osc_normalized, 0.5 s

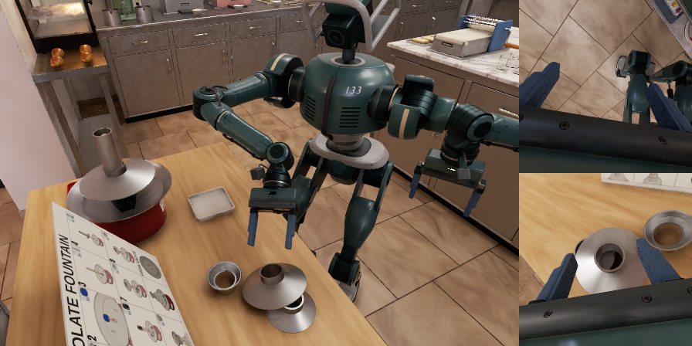R 582 73 118, 77 34 -54, 29 -94 -18, 76. L 279 359 151, 0 0 -100, 0 -100 0, 110. Base. Camera 1003 349 668, -66 -47 -58, -56 83 -2

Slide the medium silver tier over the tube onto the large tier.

[-0.057, 0.028, -0.180, 0.099, -0.022, -0.081, -0.39, 0.000, 0.000, 0.000, 0.000, 0.000, 0.000, -1.00, 0.000, 0.000, 0.000]
